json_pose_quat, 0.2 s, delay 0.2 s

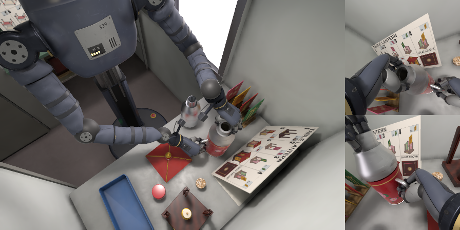R 498 198 113, 0 77 -64, 100 1 0, 0, tips 15 39 123, 23 47 125, 7 48 124, -10 41 60, -22 41 55. L 529 267 261, 0 -1 -100, -90 -44 0, 50, tips 14 -15 124, 21 -80 126, 4 -79 125, -13 -75 122, -28 -77 109. Base. Camera 690 -97 1064, -38 24 -89, 58 82 -2
{"right": {"position": [0.498, 0.198, 0.113], "rotation": [0.298, -0.639, -0.643, -0.299], "gripper": 0.000, "thumb": [0.015, 0.039, 0.123], "index": [0.023, 0.047, 0.125], "middle": [0.007, 0.048, 0.124], "ring": [-0.010, 0.041, 0.060], "little": [-0.022, 0.041, 0.055]}, "left": {"position": [0.529, 0.267, 0.261], "rotation": [0.002, 0.848, -0.530, 0.004], "gripper": 0.050, "thumb": [0.014, -0.015, 0.124], "index": [0.021, -0.080, 0.126], "middle": [0.004, -0.079, 0.125], "ring": [-0.013, -0.075, 0.122], "little": [-0.028, -0.077, 0.109]}, "base": [0.000, 0.000, 0.000]}

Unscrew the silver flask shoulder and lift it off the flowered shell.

{"right": {"thumb": [0.015, 0.043, 0.122], "index": [0.024, 0.049, 0.125], "middle": [0.006, 0.048, 0.124], "little": [-0.021, 0.041, 0.055]}, "left": {"position": [0.529, 0.266, 0.262], "rotation": [0.001, 0.950, -0.314, -0.003], "gripper": 0.035, "thumb": [0.018, -0.040, 0.119], "index": [0.020, -0.065, 0.124], "middle": [0.004, -0.073, 0.124], "little": [-0.028, -0.076, 0.109]}}
